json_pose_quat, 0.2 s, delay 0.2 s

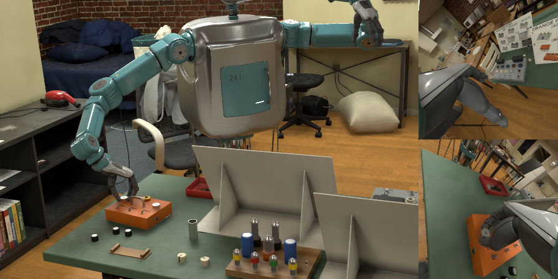R 277 -546 60, -1 -1 -100, 17 99 -1, 16, tips 15 31 124, 24 61 125, 6 62 125. L 415 315 492, 0 0 -100, -100 0 0, 96, tips 15 12 123, 21 -106 124, 4 -106 125. Base. Camera 1996 -953 807, -88 37 -31, 41 91 -6
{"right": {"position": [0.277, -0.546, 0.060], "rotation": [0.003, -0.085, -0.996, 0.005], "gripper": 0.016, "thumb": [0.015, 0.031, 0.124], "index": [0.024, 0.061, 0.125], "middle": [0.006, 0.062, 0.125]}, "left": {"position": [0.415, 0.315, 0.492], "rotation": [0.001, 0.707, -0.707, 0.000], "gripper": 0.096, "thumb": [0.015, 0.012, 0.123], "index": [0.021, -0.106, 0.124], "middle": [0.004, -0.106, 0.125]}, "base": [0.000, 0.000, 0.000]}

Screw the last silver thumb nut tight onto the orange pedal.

{"right": {"position": [0.277, -0.547, 0.061], "rotation": [0.001, -0.463, -0.886, 0.004], "gripper": 0.001, "thumb": [0.016, 0.044, 0.119], "index": [0.022, 0.052, 0.123], "middle": [0.006, 0.055, 0.122]}, "left": {"rotation": [0.000, 0.707, -0.707, 0.000]}}
